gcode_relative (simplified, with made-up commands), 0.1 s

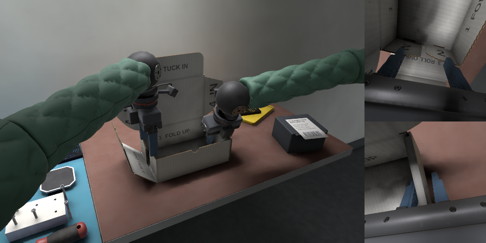R 813 109 843, 44 -5 -90, -2 -100 5, 25. L 792 335 906, 1 0 -100, -100 0 -1, 75. Base. Camera 218 493 1317, 79 -36 -50, -42 -91 0

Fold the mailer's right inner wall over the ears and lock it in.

T1 G91 G1 X-0.3 Y0.5 Z1.0 A0.1 B-0.1 C0.0 S24.8
T2 G91 G1 X0.1 Y-0.3 Z0.0 A0.0 B0.0 C0.0 S75.5
